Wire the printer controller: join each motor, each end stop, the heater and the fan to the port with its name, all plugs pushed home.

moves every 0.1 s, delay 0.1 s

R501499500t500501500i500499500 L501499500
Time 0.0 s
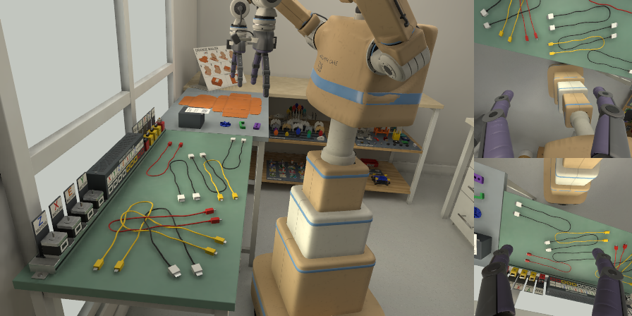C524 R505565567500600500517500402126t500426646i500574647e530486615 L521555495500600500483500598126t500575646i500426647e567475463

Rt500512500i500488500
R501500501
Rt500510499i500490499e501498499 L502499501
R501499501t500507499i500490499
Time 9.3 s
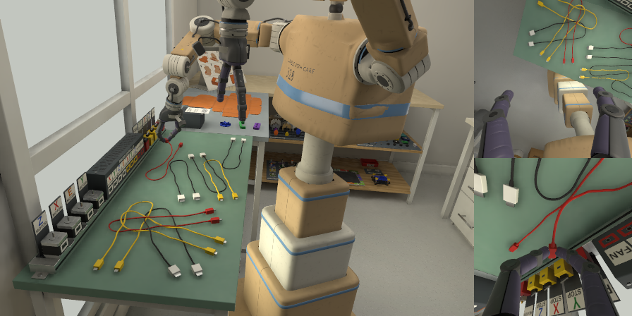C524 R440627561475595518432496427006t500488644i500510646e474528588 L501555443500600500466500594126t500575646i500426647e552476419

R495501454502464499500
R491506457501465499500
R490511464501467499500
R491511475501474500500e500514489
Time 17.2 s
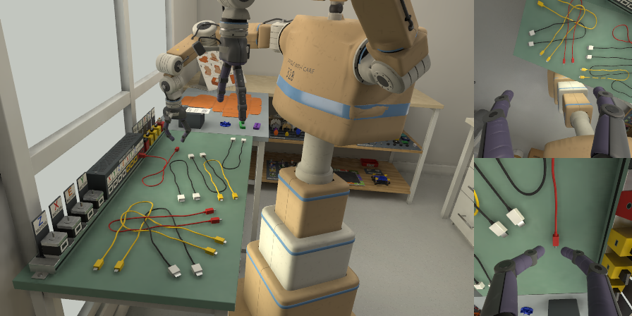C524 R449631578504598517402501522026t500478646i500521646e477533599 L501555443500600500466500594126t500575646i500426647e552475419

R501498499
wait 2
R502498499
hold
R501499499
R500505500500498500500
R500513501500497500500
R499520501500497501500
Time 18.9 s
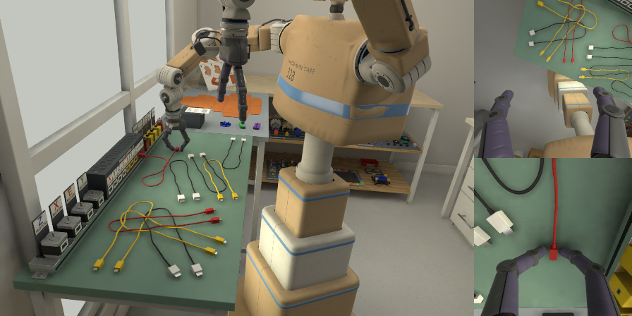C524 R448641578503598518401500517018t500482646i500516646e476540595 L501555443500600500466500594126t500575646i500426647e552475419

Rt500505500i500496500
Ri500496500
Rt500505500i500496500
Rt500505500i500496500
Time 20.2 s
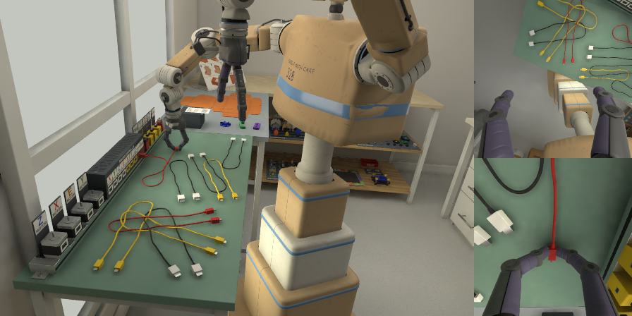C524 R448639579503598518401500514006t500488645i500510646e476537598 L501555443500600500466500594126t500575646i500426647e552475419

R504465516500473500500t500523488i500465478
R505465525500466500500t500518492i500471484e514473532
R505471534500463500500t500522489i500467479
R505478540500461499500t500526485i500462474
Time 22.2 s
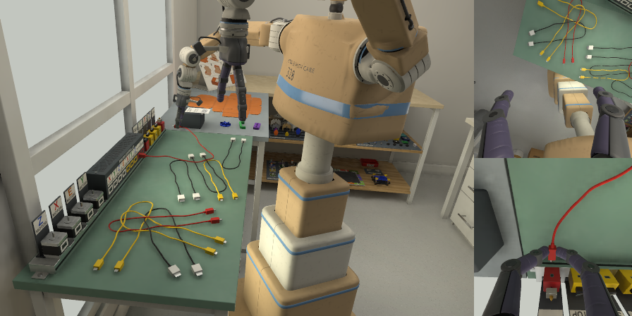C524 R441632622479598501493499400007t500487646i500510646e500532633 L501555443500600500466500594126t500575646i500426647e551475418

R484498501
R488497500
R494498500
R498498501500500501500
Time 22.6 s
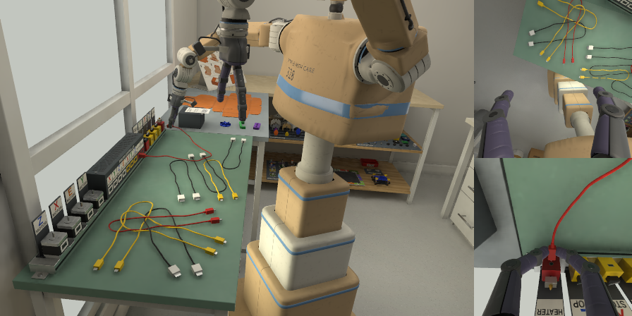C524 R435632622476597500493498400007t500487646i500510646e497532631 L501555443500600500466500594126t500575646i500426647e551475418

R499498500
R499498499
R499498499
R498498500
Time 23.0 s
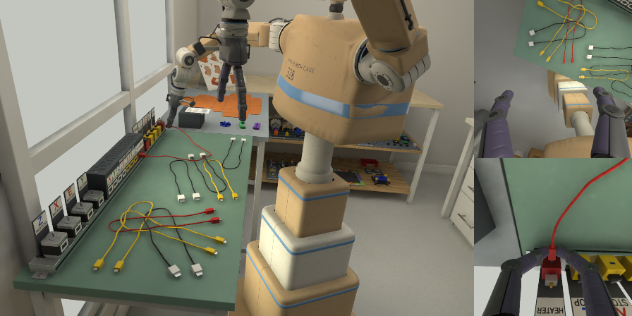C524 R434632622475597499493498400007t500487646i500510646e496532630 L501555443500600500466500594126t500575646i500426647e551475418

R496499500
R495499499t500522489i500469481
R494498499t500525486i500464476
R492498500t500528483i500460471
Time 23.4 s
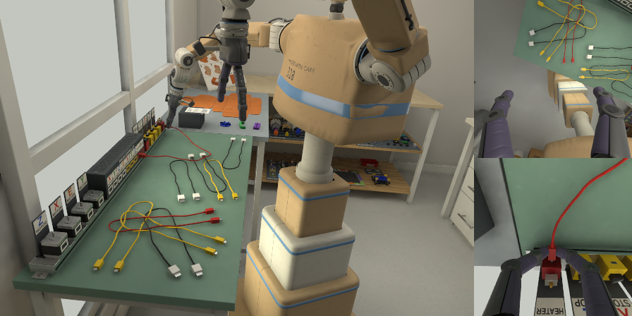C524 R433633622476597500493498400007t500487646i500510646e495533629 L501555443500600500466500594126t500575646i500426647e551475418

R490498500t500531481i500457466
R488498500t500534478i500453461
R487498499t500535476i500452459
R487497499
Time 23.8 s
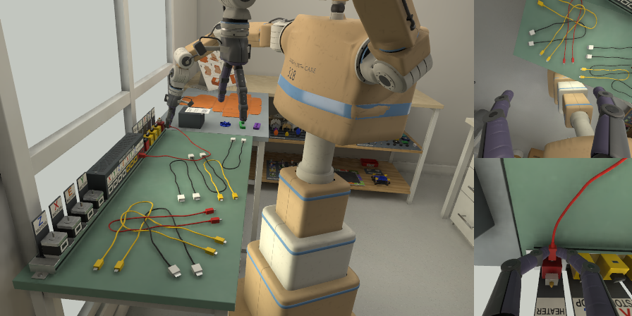C524 R432633623477597500493498400006t500488645i500510645e493533627 L501555443500600500466500594126t500575646i500426647e551476419

hold
hold
R491499499
R492499499t500528484i500460472
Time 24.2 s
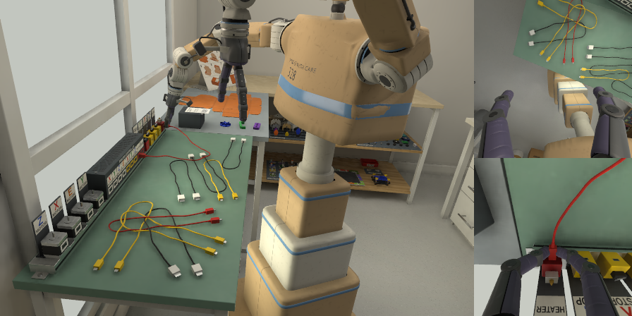C524 R431632623477597500493498400005t500488644i500510645e493533627 L501555443500600500466500594126t500575646i500426647e551476419

R496499499500500501500t500510496i500484493
R501498499500500500500t500499500i500501500
R502499500t500497500i500503500
R502499500t500497500i500503500
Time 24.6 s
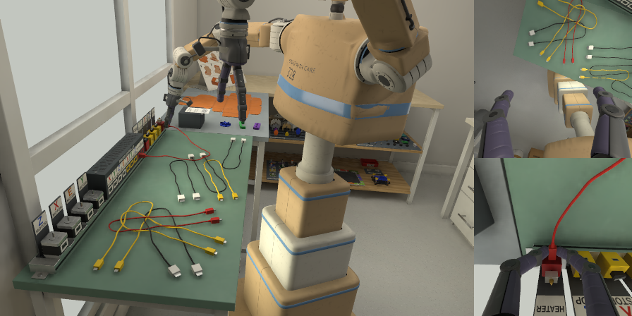C524 R431632622477597500493498400011t500485645i500513646e493533627 L500555443500600500466500594126t500575646i500426647e551476419

R504495500
R507489499
R515481498i500503500
R523476496t500495500i500507500
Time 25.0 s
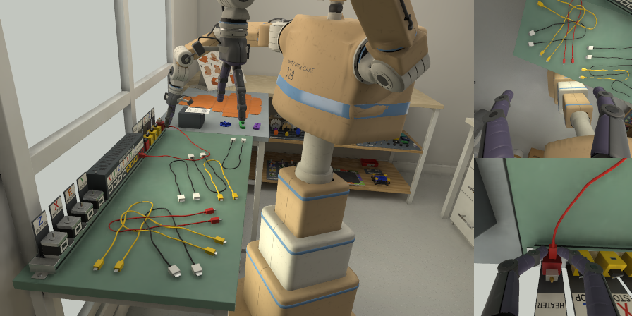C524 R434629622477597500493498400015t500484645i500515646e497531631 L501555443500600500466500594126t500575646i500426647e552475418

R534477495t500492501i500509501
R541482494
R537488495i500505500
R525494496500500499500t500498500
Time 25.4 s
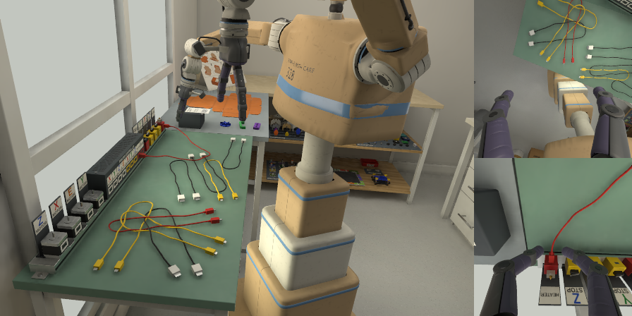C524 R448621621476597500493498400031t500476646i500523647e510530641 L501555443500600500466500594126t500575646i500426647e551475418

R513498498
hold
hold
hold
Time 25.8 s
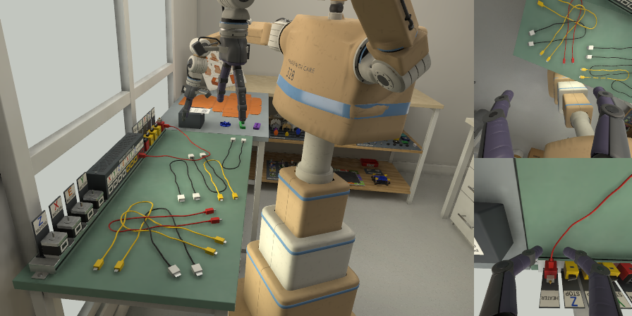C524 R451621621477597500493498400033t500475646i500525646e512530642 L501555443500600500466500594126t500575646i500426647e551476418

B500501500
B502507504
B505517511
B508529518
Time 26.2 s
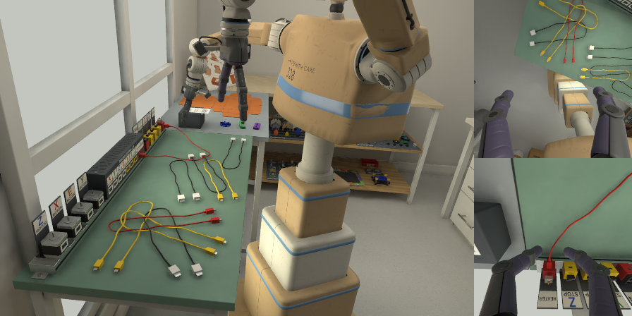C524 R450622617477597499494498400033t500475646i500525646e510530637 L502554440500600499464501593126t500575646i500426647e553476414

B510541524
R502496496 B512550529
B514557534
B515562537
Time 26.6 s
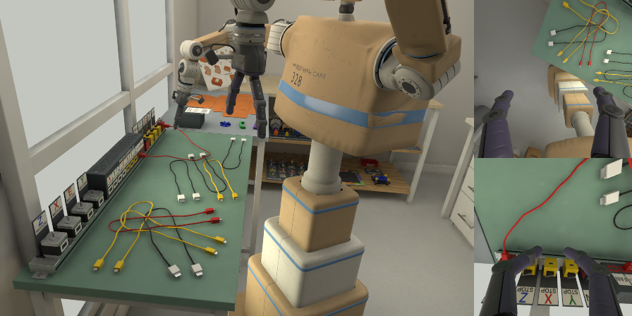C524 R445621584477597498503498400033t500475646i500525646e503530610 L511555411500600500457500590126t500575646i500426647e564476391

B515563537
B514561536
B513556534
B512549529
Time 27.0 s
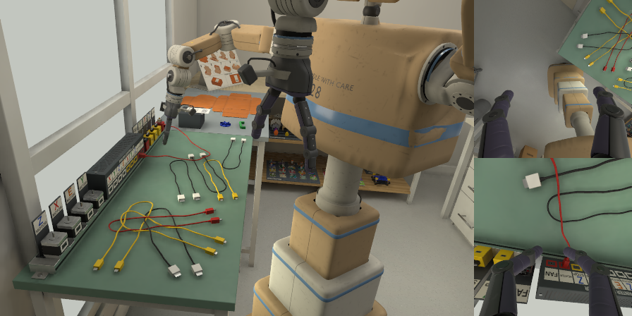C524 R442621542478597495514499401033t500475646i500525646e497530576 L527555378500600500447500585126t500575646i500426647e581475365

B510539523
B507528517
B504517511
hold
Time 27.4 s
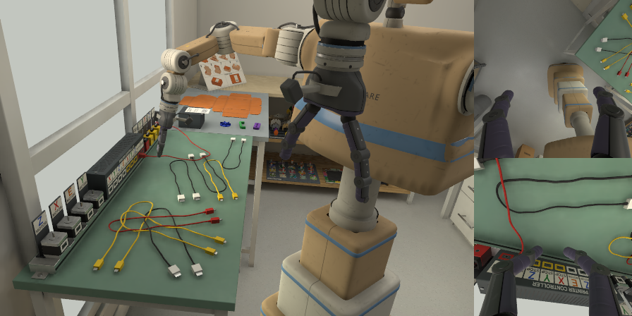C524 R442621522478597494519499402033t500475646i500525646e495530558 L536555362500600500443500582126t500575646i500426647e591475352

hold
hold
hold
hold
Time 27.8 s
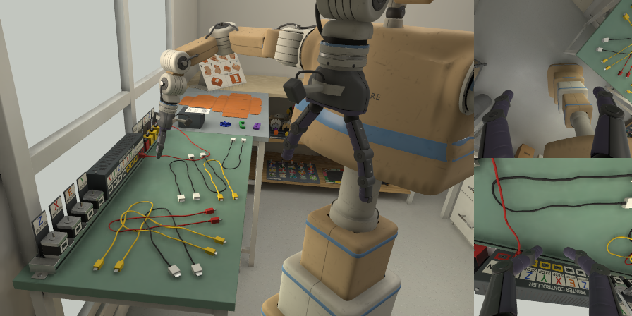C524 R441622523478597494519498402033t500475646i500525646e495530558 L535555364500600500443500582126t500575646i500426647e590475352

hold
hold
hold
R505498505500505501500
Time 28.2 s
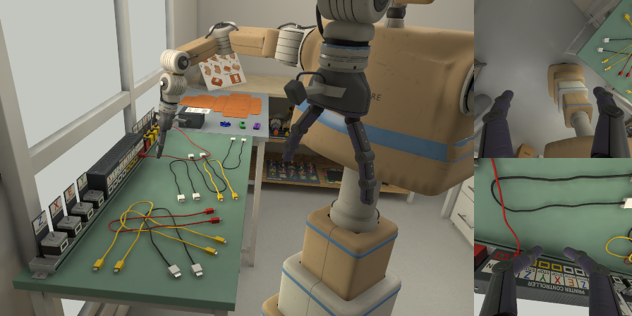C524 R442621522478597494519498402033t500475646i500525646e495530558 L535555363500600500443500582126t500575646i500426647e591475352

R509498510500511502500
R515499519500519503500
R520500527501526504500
R523500532501531505500
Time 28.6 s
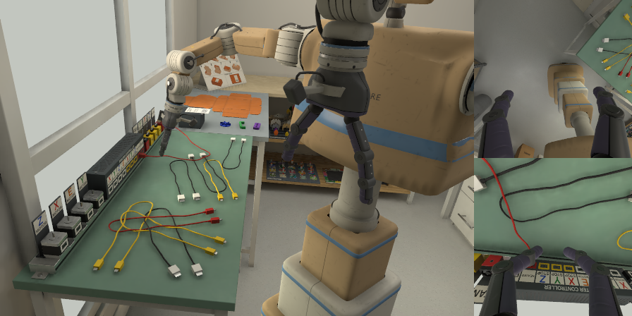C524 R446621530473596501493499400033t500475646i500525646e501531563 L535555363500600500443500582126t500575646i500426647e591475352

R524501533502534506500
R525502534503535505500
R525503534503535504500
R524505534504535504500e505503502
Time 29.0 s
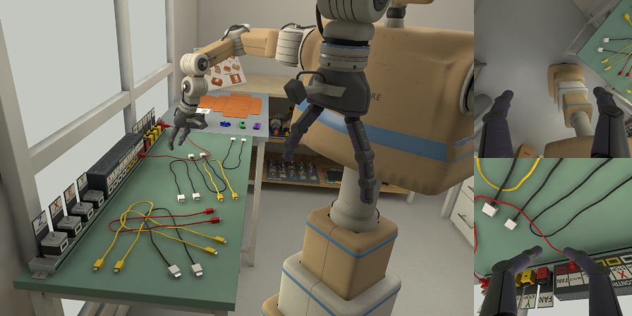C524 R456623546471594518445499416033t500475646i500525646e509532568 L535555363500600500443500582126t500575646i500426647e590476352

R523507533505535504500e499504500
R520511530505534503500e490502495
R517513526504530502500e483497491
R512512518504523502500
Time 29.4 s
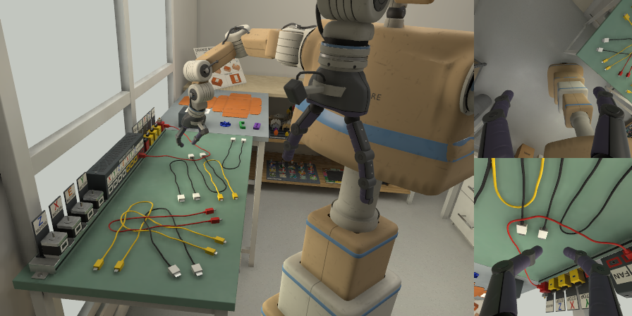C524 R464628560480591536413500452033t500475646i500525646e507532567 L535555363500600500443500582126t500575646i500426647e590475352

R508509509503514501500
R504504503501507501500
hold
hold
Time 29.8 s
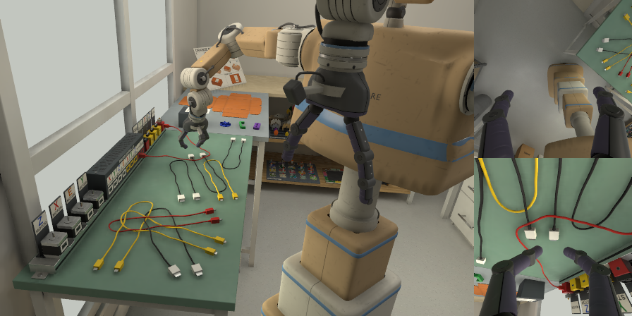C524 R466631563484590541407500464033t500475646i500525646e503532564 L535555363500600500443500582126t500575646i500426647e590475352

hold
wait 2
R501505499
R501513499
R501520499
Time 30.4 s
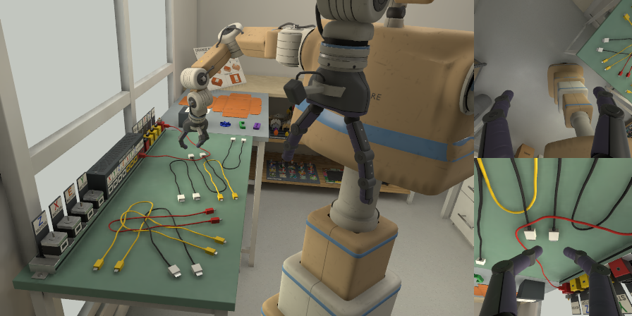C524 R465633562484590541407499464033t500475646i500525646e501532563 L535555363500600500443500582126t500575646i500426647e590475352

R501522499
R501517499
R502510499
R502503499
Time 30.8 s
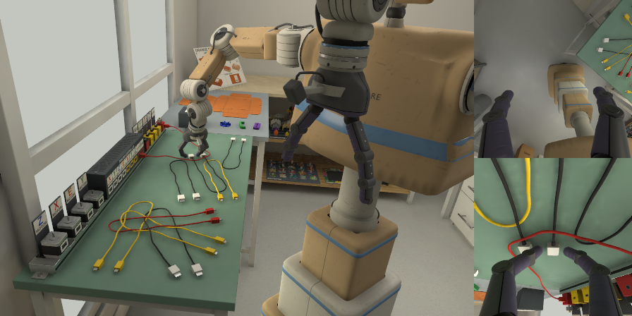C524 R465641562484590541407500464033t500475646i500525646e496534559 L535555363500600500443500582126t500575646i500426647e590475352

Rt500504500i500496500
R501501499499500499500
hold
Rt500504500i500496500
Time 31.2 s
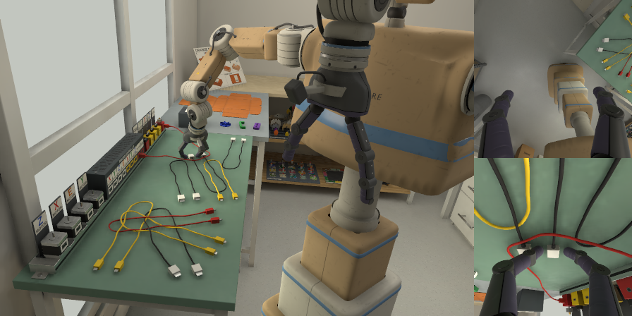C524 R465641562484590541407500464030t500477646i500524646e496534559 L535555363500600500443500582126t500575646i500426647e590475352

R502501500t500504500i500496500
hold
Rt500505500i500501500
hold
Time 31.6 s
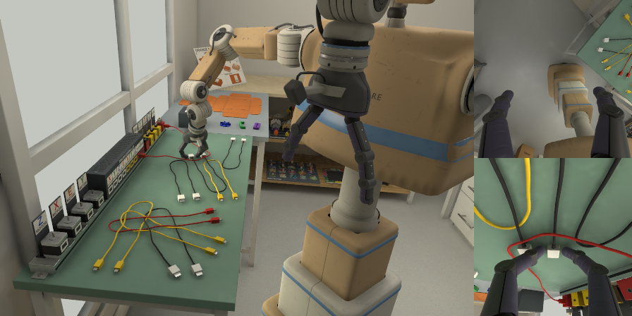C524 R466641562485590541407501464026t500479646i500522646e496534559 L535555363500600500443500582126t500575646i500426647e590475352

Rt500505500
Rt500505500
Rt500505500
R499502499t500506500
L501499500
Rt500507499
Rt500507499
Rt500507499
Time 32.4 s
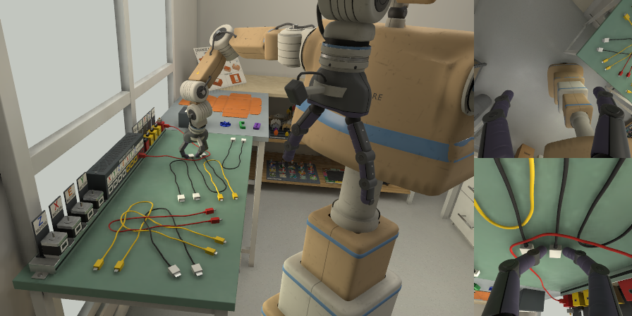C524 R466641562486590542407502464024t500483647i500523646e496534559 L536555363500600500443500582126t500575646i500426647e590476352

Rt500507499
Rt500507499
hold
Rt500504499
Rt500515493i500479493
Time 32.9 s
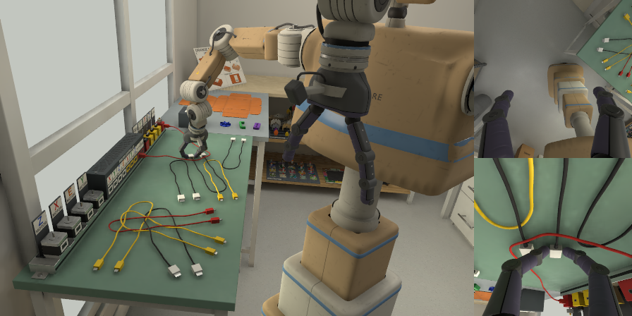C524 R466641562486590542407502464020t500487647i500523646e496534559 L535555363500600500443500582126t500575646i500426647e590476352

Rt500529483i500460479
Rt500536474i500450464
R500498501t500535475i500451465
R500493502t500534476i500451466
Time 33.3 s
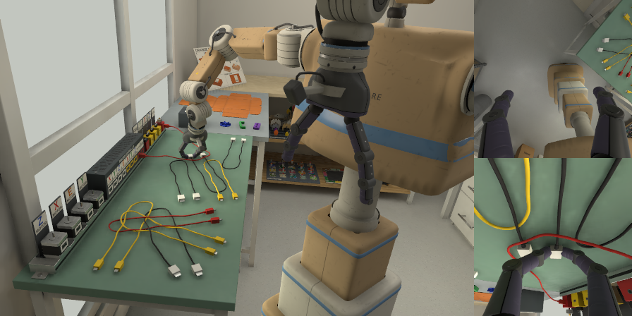C524 R465642562485590541407501464013t500491644i500520645e496534559 L535555363500600500443500582126t500575646i500426647e590476352

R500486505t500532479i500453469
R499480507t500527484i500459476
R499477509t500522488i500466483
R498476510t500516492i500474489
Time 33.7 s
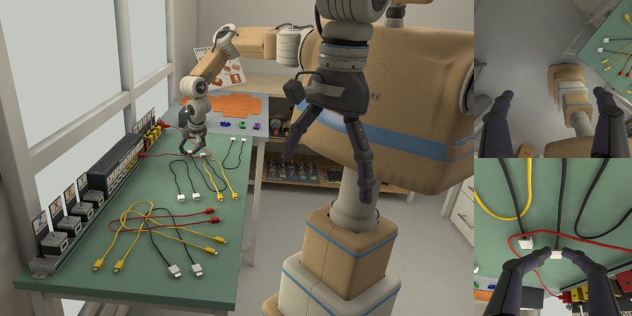C524 R464636564485590540407500464013t500491644i500520645e502532563 L535555363500600500443500582126t500575646i500426647e591475352

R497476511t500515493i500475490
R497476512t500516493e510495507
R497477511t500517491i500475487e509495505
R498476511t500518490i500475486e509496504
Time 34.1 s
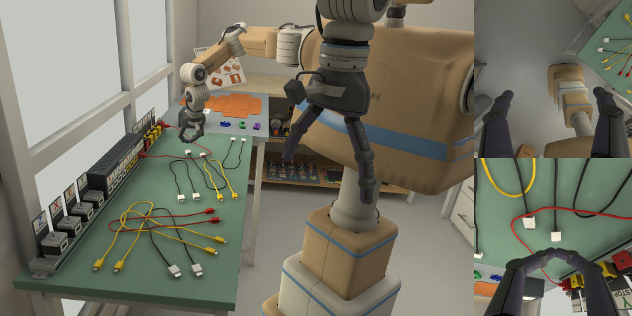C524 R463626569485590540407500464000t500498642i500509642e508530567 L535555363500600500443500582126t500575646i500426647e590476352

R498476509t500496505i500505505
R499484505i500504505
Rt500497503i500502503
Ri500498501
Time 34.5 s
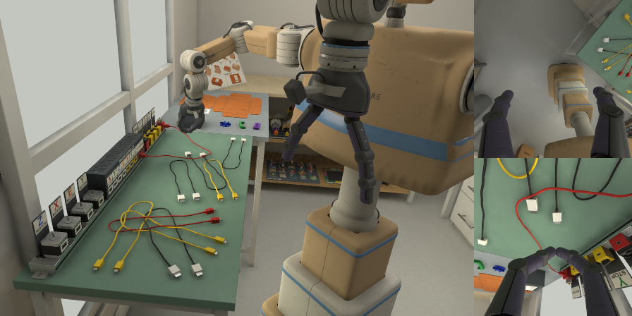C524 R461619572485590540407500464001t500495646i500513646e511529569 L535555363500600500443500582126t500575646i500426647e590476352

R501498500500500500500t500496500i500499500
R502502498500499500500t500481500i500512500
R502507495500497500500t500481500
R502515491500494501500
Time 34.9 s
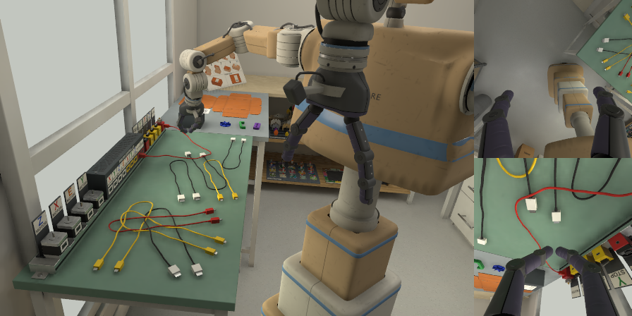C524 R461620572484590540407500463017t500483646i500517646e510530569 L535555363500600500443500582126t500575646i500426647e590476352

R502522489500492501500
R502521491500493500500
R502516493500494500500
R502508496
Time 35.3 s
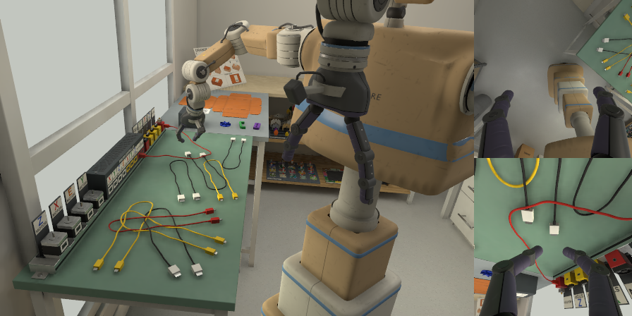C524 R461629568480590539411500454032t500475646i500524646e507530567 L535555363500600500443500582126t500575646i500426647e590476352

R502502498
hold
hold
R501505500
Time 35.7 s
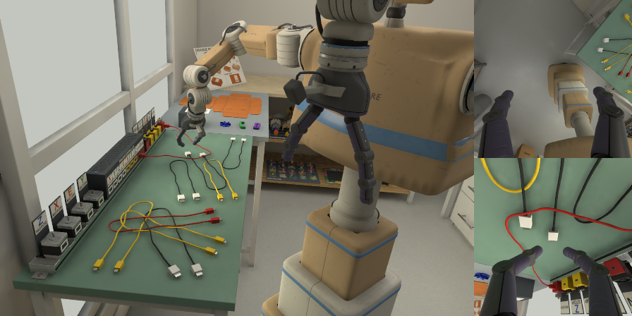C524 R462631567479590538412500452032t500475646i500524646e507530567 L535555363500600500443500582126t500575646i500426647e590476352

R501514500500501500500
R501520500500502500500
R501522500
R502517500
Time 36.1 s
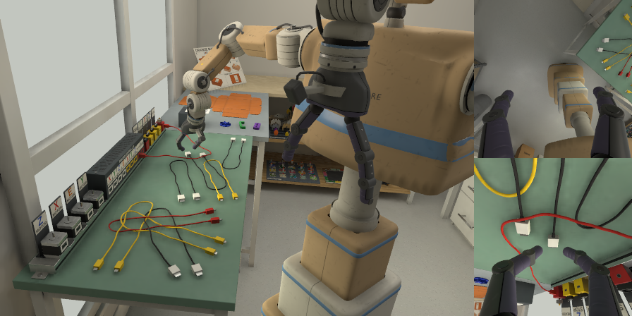C524 R462638568480590539411500454032t500475646i500524646e501532563 L535555363500600500443500582126t500575646i500426647e590476352

R502510499
hold
hold
Rt500504500i500496500
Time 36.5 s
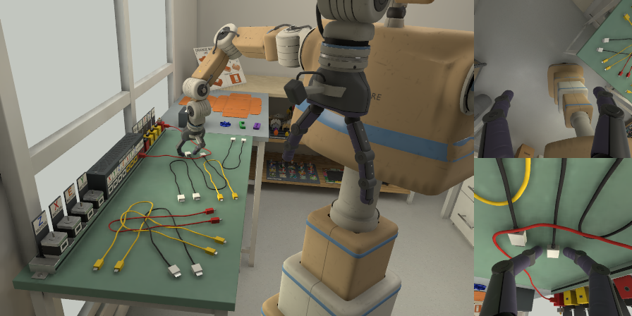C524 R462641568480590539411500454032t500475646i500524646e500533562 L535555363500600500443500582126t500575646i500426647e590475352

hold
hold
Rt500505500i500496500
Ri500496500
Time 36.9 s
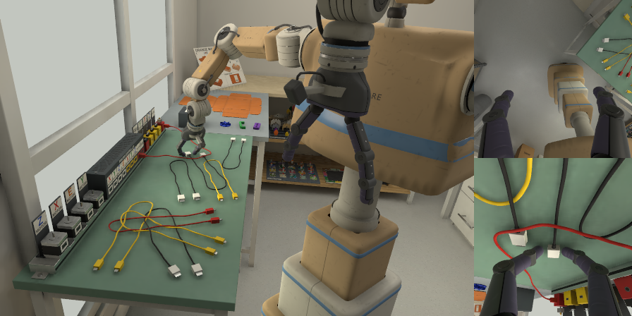C524 R462641568480590539411501454028t500477646i500521646e500533562 L535555363500600500443500582126t500575646i500426647e590476352

Rt500505500
Rt500505500i500496501
Rt500506500i500496501
Ri500496500
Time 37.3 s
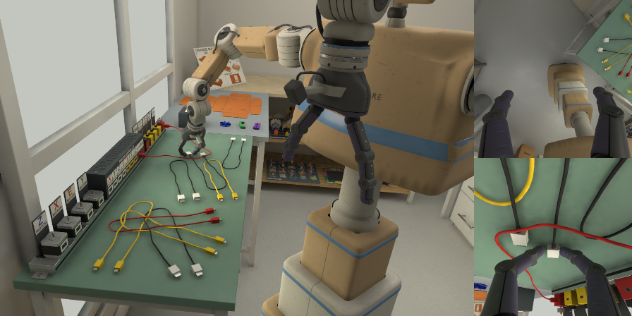C524 R462641568481590539411501454023t500478647i500517647e500533562 L535555363500600500443500582126t500575646i500426647e590476352

R500502499t500507499i500495500
Rt500507499i500494500
Rt500503499i500498499
Rt500517493i500478489
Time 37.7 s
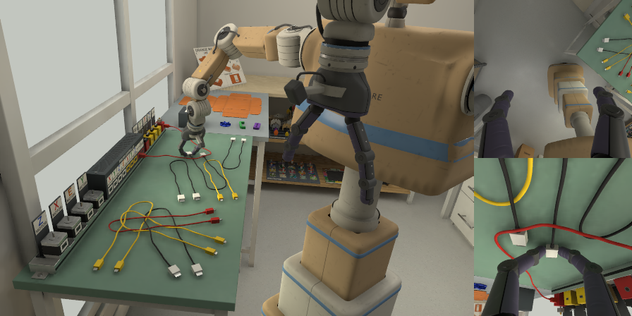C524 R462641568480590539411501454017t500481647i500515647e500533562 L535555363500600500443500582126t500575646i500426647e590476352

Rt500531483i500460473
Rt500539474i500451459
Rt500538476i500452461
R499499500
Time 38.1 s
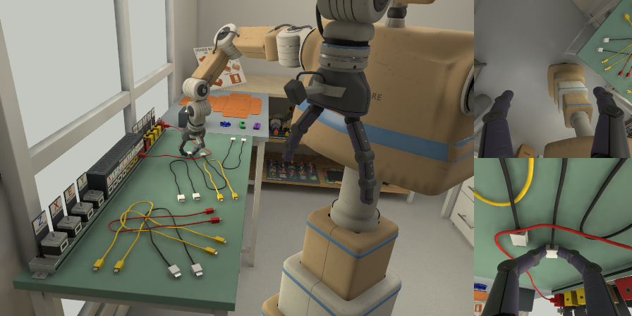C524 R462642568481590539411501454013t500484645i500513645e500533562 L535555363500600500443500582126t500575646i500426647e590476352

R499495501
R499487503500501501500t500536477
R499479506t500532482i500456468
R498473508t500527487i500462476
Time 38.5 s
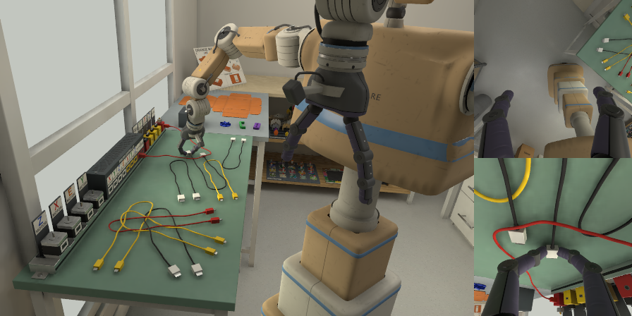C524 R461639569480590539411500455013t500484645i500513645e503532564 L535555363500600500443500582126t500575646i500426647e590476352

R498472508t500521491i500469483
R497472508t500519492i500472485
R497472509t500524489i500467481
R497472508t500528485i500463476
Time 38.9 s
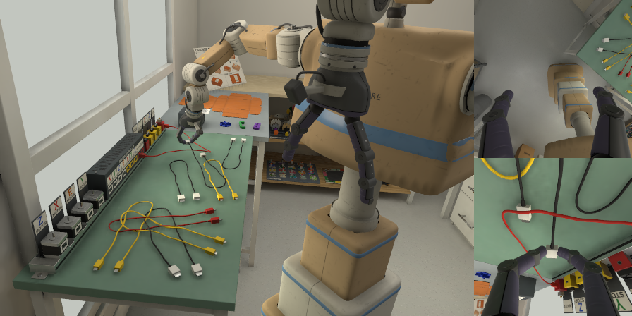C524 R459627572480590539411500455014t500483646i500513646e509529568 L535555363500600500443500582126t500575646i500426647e590476352

R497470507t500524488i500467481
R499473505t500528485i500463476
R500478503t500531483i500458471
R501486501t500534480i500455466
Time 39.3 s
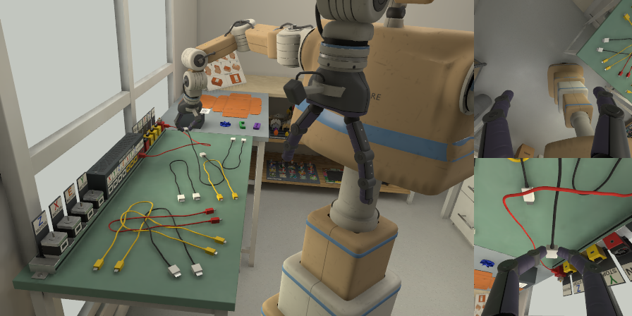C524 R458616575480590539411500455013t500483645i500513645e513528570 L535555363500600500443500582126t500575646i500426647e590476352

R501493500t500537476i500452460
hold
Rt500536477
hold
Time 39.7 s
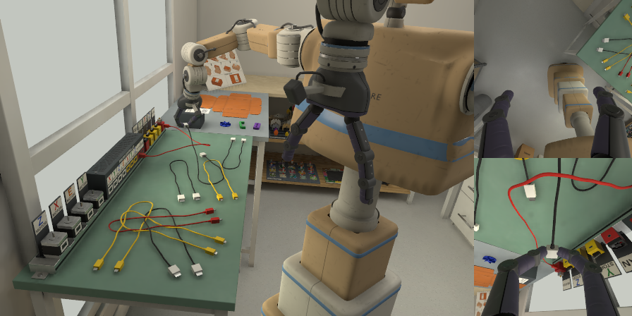C524 R458614575480590539411500455013t500484645i500513645e513527570 L535555363500600500443500582126t500575646i500426647e590476352

hold
hold
hold
hold
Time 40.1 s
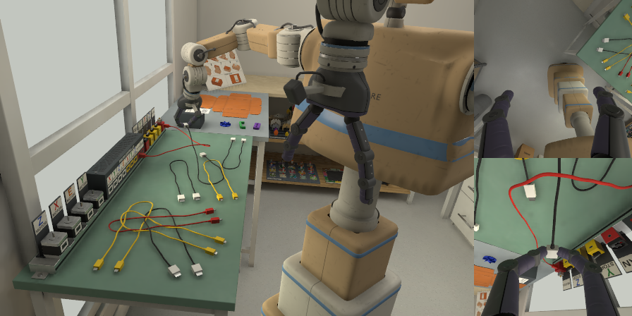C524 R458614575480590539411500455013t500484645i500513645e513527570 L535555363500600500443500582126t500575646i500426647e590476352

R497493497500495500500
R491487492500490500500
R484482481500483500500
R478481470500475500500t500534480i500453464
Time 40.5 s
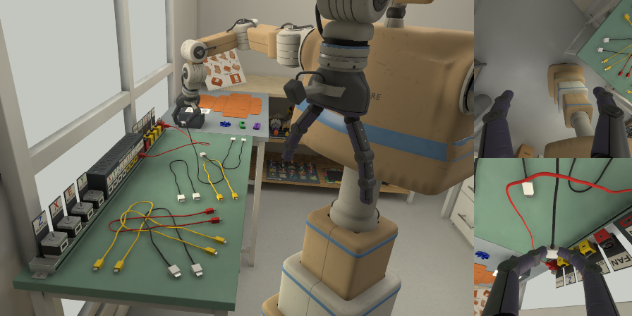C524 R454610571475590536418500442013t500484645i500513645e514527570 L535555363500600500443500582126t500575646i500426647e590476352

R476485459500470501500t500529484i500459472
R477491451500468501500t500524488i500465479
R479497447500468500500t500518493i500473486
R481502446500468500500t500517493i500474487
